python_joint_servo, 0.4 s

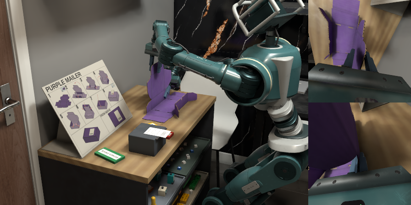R joints 61 27 -57 62 -69 76 -73, 558 -69 803, -10 81 -58, 99 9 -4, 3. L joints 106 11 -90 67 -84 95 -29, 552 35 975, 14 1 -99, 99 9 14, 30. Torso joints 270. Base. Camera -313 1514 1489, 47 -80 -37, -86 -51 -1
right.servo_j([1.068, 0.476, -1.000, 1.085, -1.202, 1.329, -1.271])
right.gripper.move(0.003)
left.servo_j([1.852, 0.194, -1.574, 1.170, -1.460, 1.660, -0.500])
left.gripper.move(0.030)
torso.move(0.270)
base.move(0.000, 0.000, 0.000)

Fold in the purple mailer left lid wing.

right.servo_j([1.064, 0.475, -1.001, 1.083, -1.203, 1.327, -1.276])
right.gripper.move(0.000)
left.servo_j([1.848, 0.188, -1.579, 1.161, -1.462, 1.662, -0.503])
left.gripper.move(0.000)
